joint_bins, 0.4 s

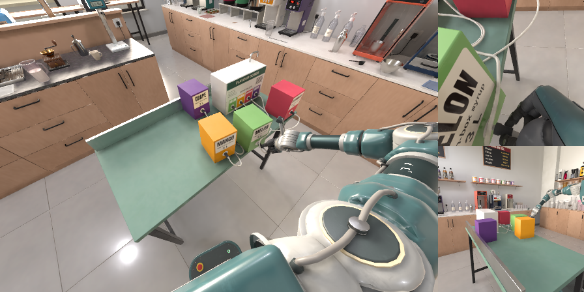R joints 63 84 -104 97 -136 28 -35, 469 -448 52, 49 49 -73, 16 -87 -48, 2, tips 15 35 124, 16 58 126, 7 46 62, -10 43 56, -22 42 51. Torso joints 838. Base. Camera 119 -37 691, 56 -24 -79, -40 -92 0

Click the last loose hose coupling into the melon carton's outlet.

145 124 112 125 133 128 127 0 128 127 129 128 128 128 128 128 128 128 128 128 128 128 128 127 128 128 128
